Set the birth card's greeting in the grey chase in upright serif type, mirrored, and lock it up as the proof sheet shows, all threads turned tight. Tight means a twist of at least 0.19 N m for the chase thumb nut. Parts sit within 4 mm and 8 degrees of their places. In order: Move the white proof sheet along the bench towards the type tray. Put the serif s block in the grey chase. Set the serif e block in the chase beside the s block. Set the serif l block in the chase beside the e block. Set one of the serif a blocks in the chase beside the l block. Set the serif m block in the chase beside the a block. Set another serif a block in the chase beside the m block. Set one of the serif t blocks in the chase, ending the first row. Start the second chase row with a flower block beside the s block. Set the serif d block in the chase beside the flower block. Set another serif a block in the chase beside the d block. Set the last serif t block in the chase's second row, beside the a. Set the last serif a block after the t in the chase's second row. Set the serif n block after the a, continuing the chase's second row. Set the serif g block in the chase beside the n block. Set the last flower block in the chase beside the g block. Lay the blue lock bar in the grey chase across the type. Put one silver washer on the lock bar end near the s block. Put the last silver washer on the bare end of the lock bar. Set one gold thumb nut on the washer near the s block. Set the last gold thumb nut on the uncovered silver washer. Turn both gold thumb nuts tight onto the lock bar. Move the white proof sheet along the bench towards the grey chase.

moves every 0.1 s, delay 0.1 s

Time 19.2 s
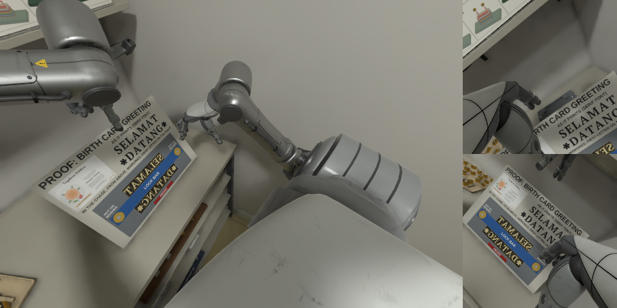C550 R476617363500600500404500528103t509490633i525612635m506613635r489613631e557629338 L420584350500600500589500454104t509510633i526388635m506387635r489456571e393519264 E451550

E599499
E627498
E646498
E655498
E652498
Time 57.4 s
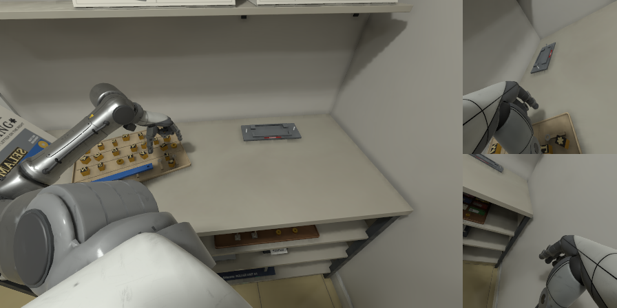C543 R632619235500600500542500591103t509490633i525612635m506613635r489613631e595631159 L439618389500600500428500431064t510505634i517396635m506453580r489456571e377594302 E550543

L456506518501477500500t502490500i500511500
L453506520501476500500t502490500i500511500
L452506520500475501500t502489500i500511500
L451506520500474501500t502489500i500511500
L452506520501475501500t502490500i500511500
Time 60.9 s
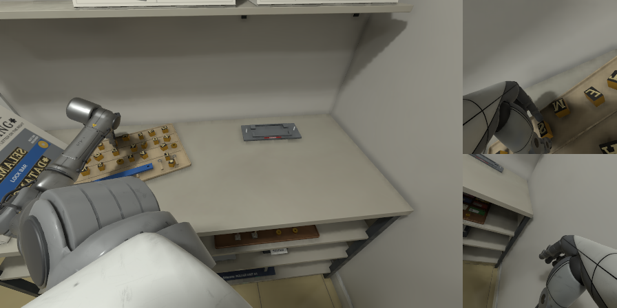C543 R632619235500600500542500591103t509490633i525612635m506613635r489613631e595631159 L370640420500600500544500410017t515473634i516426635m506453581r489456572e386605310 E550543

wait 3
Lt500499500i500501500
Lt501496500i500505500
L499499498
Li500505500
Lt500497501i500505500
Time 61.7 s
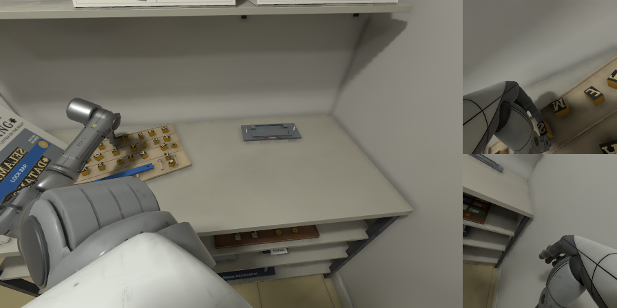C543 R632619235500600500542500591103t509490633i525612635m506613635r489613631e595631159 L370640420500600500544500410012t515470634i517429636m506453580r489456572e386606310 E550543

Lt500500501i499500500
Lt500495499i500506498m500500499r500500499
Lt501489496i502512496m500500497r500500497
L500497499t501484494i503517494m500500496
L501487499t501484495r500500497
L504476499t501484495i502516495m500500497r500500497
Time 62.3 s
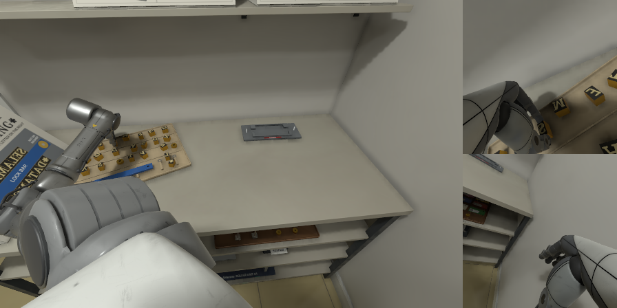C543 R632619235500600500542500591103t509490633i525612635m506613635r489613631e595631159 L370640420500600500544500410010t515469634i517432635m507453578r489456569e386605310 E550543

L516471501500501500500t501484495m500500497r500500497
L532472504500502500500t501484495m500500497r500500497
L549482507500503500500t501484495m500500497r500499497
L560493509500504500500t501484496m500500497r500499497
L565498510500504500500t501484496m500500497r500499497
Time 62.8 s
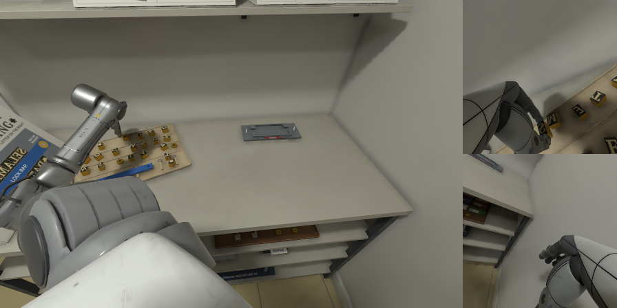C543 R632619235500600500542500591103t509490633i525612635m506613635r489613631e595631159 L383628422500600500542500409009t516468633i516432635m507453573r489456565e386603314 E550543

L566498510500504500500t501484496m500500497r500499497e515505523
L567497510500504499500t501484495m500500497e516503525
L566497509500504499500t501484495m500499498r500499498
L566498509500504499500t501484495m500499498r500499499
L566498509500504499500t501484495m500499499
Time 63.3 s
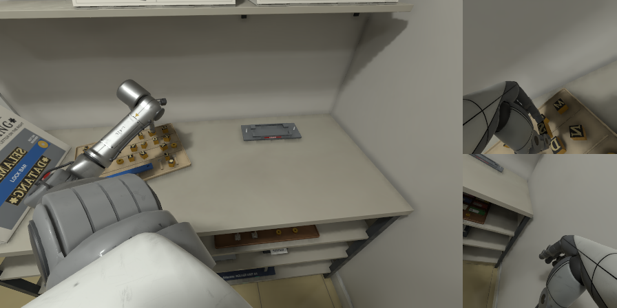C543 R632619235500600500542500591103t509490633i525612635m506613635r489613631e595631159 L418628428499600501535501407009t516468634i516432635m507453569r489454561e394606326 E550543

L566498510500504499500t501484495
L565497510500504499500t501484495
L565498509500504499500t501484495e532499532
L566497509500504500500t501484495
L566497509500504500500t501484495
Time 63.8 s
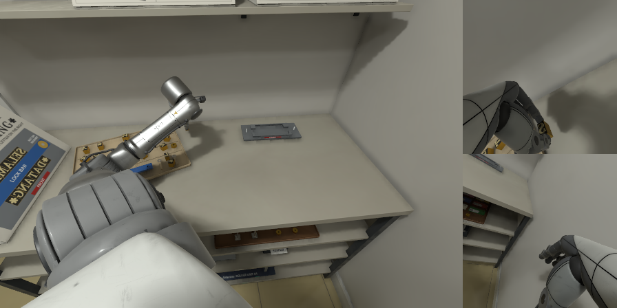C543 R632619235500600500542500591103t509490633i525612635m506613635r489613631e595631158 L453628433500600500529500404010t516468634i516432635m507452568r489454560e410608342 E550543

L566498510500504499500t501484495
L565498509500504499500t501484495
L565497509500505499500t501484495
L565497509500505499500t501484495
L566498509501504499500t501484495
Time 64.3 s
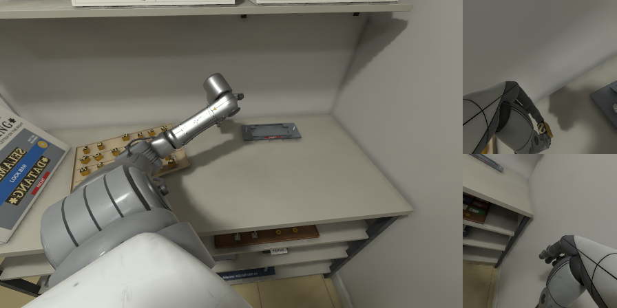C543 R632619235500600500542500591103t509490633i525612635m506613635r489613631e594631158 L488627439499600499522500402010t516468634i516432635m507452568r489454560e433608357 E550543

L566498509501504499500t501484495
L566498509501504499500t501484495e554492515
L566498509501504499500t501484495
L565498510501504499500t501484495
L565498509500504499500t501484495
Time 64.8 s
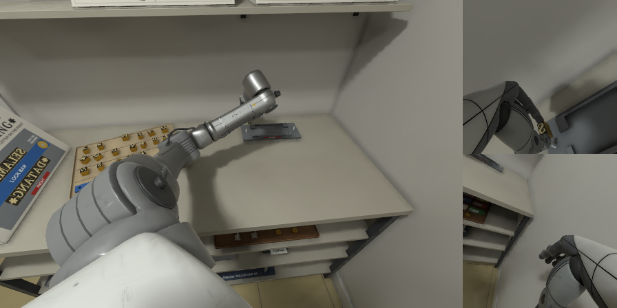C543 R631619235500600500542500591103t509490633i525612635m506613635r489613631e594631158 L523627444499600500515500401010t516468634i516432635m507452568r489454560e461604365 E550543

L564498509501504499500t500484495
L558500508501504499500t500484495
L548502506501503499500t500484495
L532507504501502499500t500484495
L518511502t500484495
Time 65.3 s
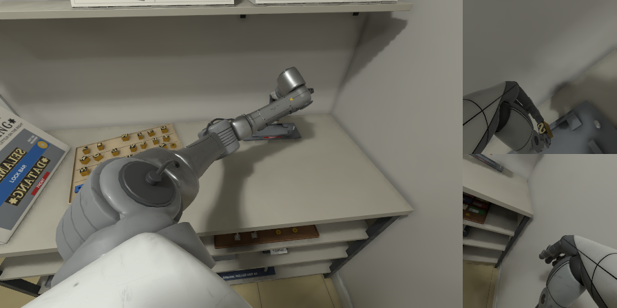C543 R631619235500600500542500591103t509490633i525612635m506613635r489613631e594631158 L554627449499600499509499400010t516468634i516432635m507452568r489454560e491596367 E550543

L507510500t500484495
Lt500484495
Lt500484495
Lt500484495
Lt500484495
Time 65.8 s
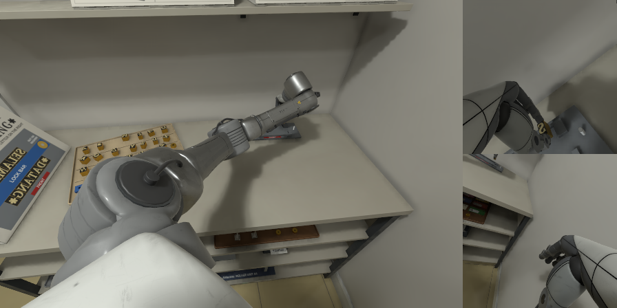C543 R631619235500600500542500591103t509490633i525612635m506613635r489613631e594631158 L560630450500600500508500400010t516468634i516432635m507452568r489454560e496595365 E550543

Lt500484495
Lt500484495
L498500499t500484495
Lt500484495
Lt500484495
Lt500484495
Lt500484495
L499502500t500484495
L499509502t500484495
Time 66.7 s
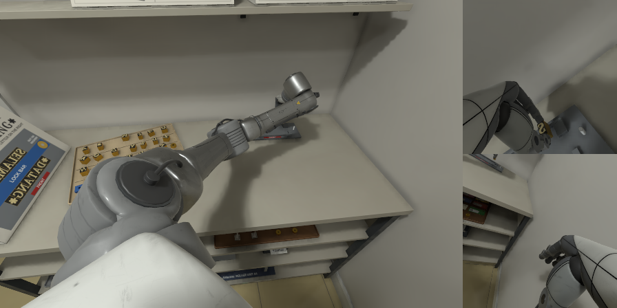C543 R631619235500600500542500591103t509490633i525612635m506613635r489613631e594631158 L559631450500600500508500400010t516468634i516432635m507452568r489454560e496596365 E550543

L499513502t500484495
L499512500t500484495
L499509500t500484495
L500505501t500484495
L501502501t500484495
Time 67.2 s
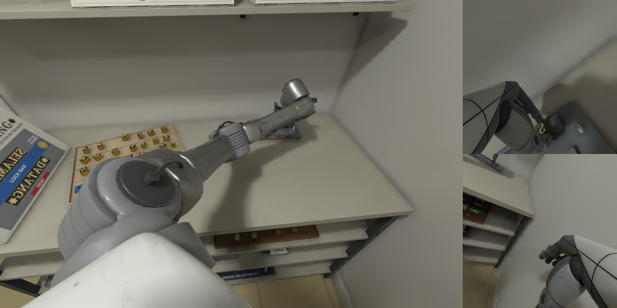C543 R631619235500600500542500591103t509490633i525612635m506613635r489613631e594631158 L559637451500600500508500400010t516468634i516432635m507452568r489454560e497597364 E550543

Lt500484495
L500500500t500483495
Lt500483495
Lt500483495
Lt500483495
Lt500483495
Lt499492498i501508498
Lt500499500i500501500
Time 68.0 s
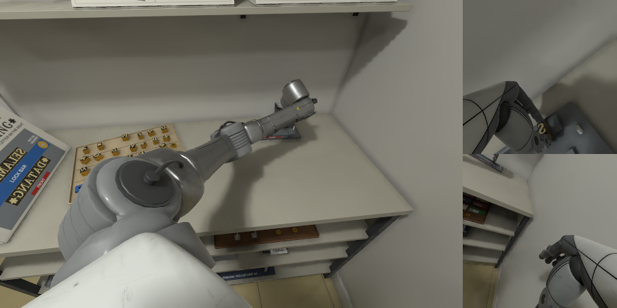C543 R631619235500600500542500591103t509490633i525612635m506613635r489613631e594631158 L560638452500600500508500400010t515469634i517433635m507452568r489454560e498597364 E550543

Lt500501500i500499500
hold
Lt500500499i500499500
Li500499500
Lt500502500i500497500
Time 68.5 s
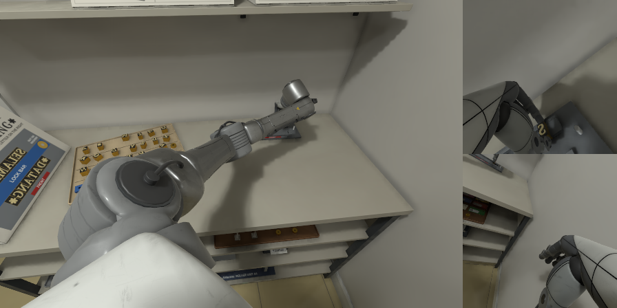C543 R631619235500600500542500591103t509490633i525612635m506613635r489613631e594631158 L560638452500600500508500400014t515472634i516431635m507452568r489454560e498597364 E550543

Lt500502500
Lt500502500
Lt500501500i500498500m500501504r500501503
Li500498500m500501507r500501506
Li500498500m500502508r500501506
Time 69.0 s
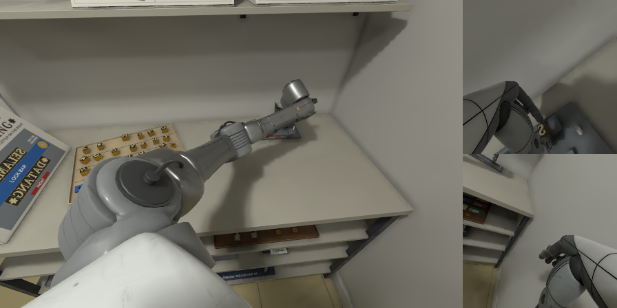C543 R631619235500600500542500591103t509490633i525612635m506613635r489613631e594631158 L560638452500600500508500400017t515474634i517427635m507452570r489454562e498597364 E550543

Lm500500507r500501506
Lm500500505r500501505
L499493499r500501504
L498482498m500500502
L488476496500506500500r500501501e480497508
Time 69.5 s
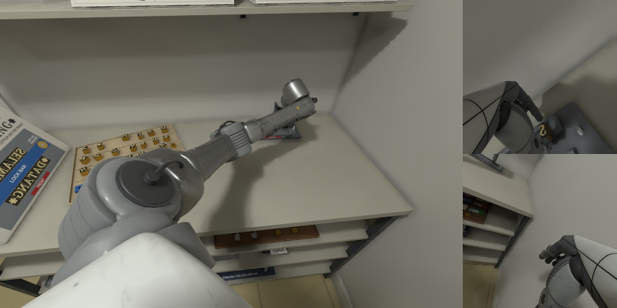C543 R631619235500600500542500591103t509490633i525612635m506613635r489613631e594631158 L560636452500600500508500400018t515474634i517426635m507453579r489456570e498596364 E550543

L472478493500516500500
L454486490500525500500
L442493488499533499500
L435498486499537500500
L434499484499538500500
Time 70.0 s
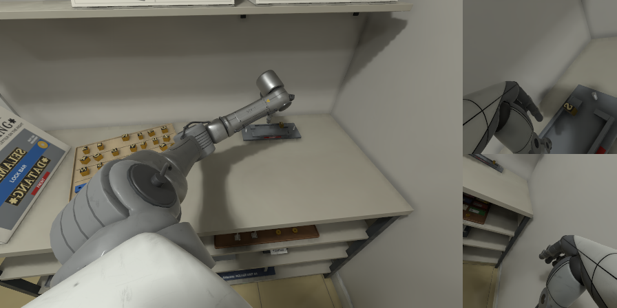C543 R631619235500600500542500591103t509490633i525612635m506613635r489613631e594631158 L540629447500600501468501405018t515474634i517426635m507453580r489457571e470600368 E550543

L434499484498538500500
L435498484498539500500
L435498484499539499500
L435498484499538499500
L434499485498538500500
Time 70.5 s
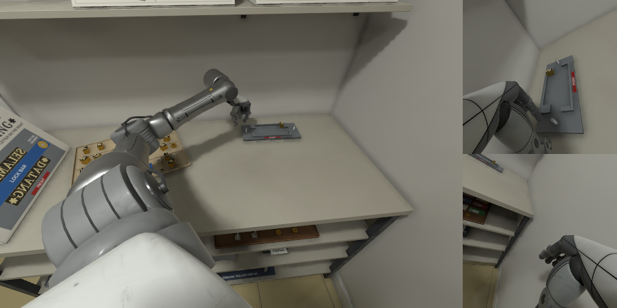C543 R632619235500600500542500591103t509490633i525612635m506613635r489613631e594631158 L506629439500600501414500448018t515474634i517426635m507453580r489457571e430594363 E550543

L435498485498538500500
L435498485498538500500
L435498484498539500500
L435499484498539500500
L435499484499538500500
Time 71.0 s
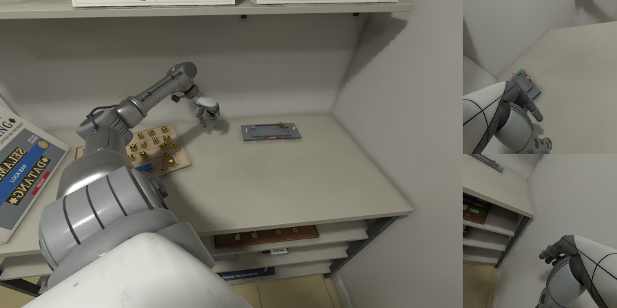C543 R632619235500600500542500591103t509490633i525612635m506613635r489613631e594631158 L472629432500600501401500516018t515474634i517426635m507453580r489457571e414583359 E550543

L435499483499538501500
L435499483498539501500e504478508
L436498484498539502500e503466508
L435498484499538502500e501463507
L434498484499538501500e502466505
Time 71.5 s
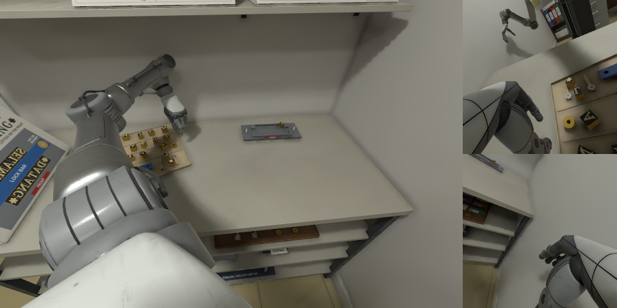C543 R632619235500600500542500591103t509490633i525612635m506613635r489613631e594631158 L439629424501600501435500576018t515474634i517426635m507453580r489457571e413573361 E550543

L434498483499538501500e499470501
L439498484499535502500e496480499
L446501486500531502500
L460507489500523501500
L477514493499513501500
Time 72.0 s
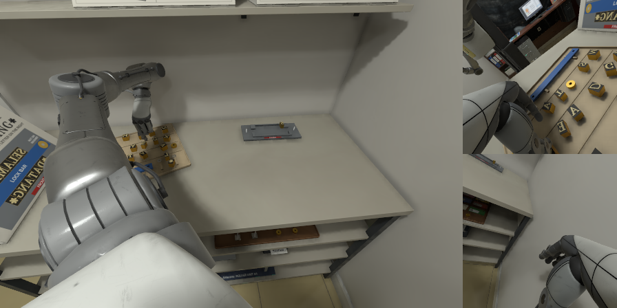C543 R632619235500600500542500591103t509490633i525612635m506613635r489613631e594631158 L408630417501600501491499600018t515474634i517426635m507453580r489457571e410559360 E550543

L490514496499506501500
L497507498
hold
L500499498501500501500
L500499498
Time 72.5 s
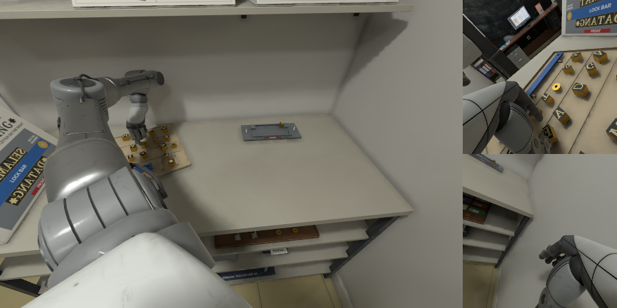C543 R632619235500600500542500591103t509490633i525612635m506613635r489613631e594631158 L404634416500600500499500600018t515474634i517426635m507453580r489457571e409562359 E550543

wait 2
L500498499
hold
L501497498
hold
L500498499
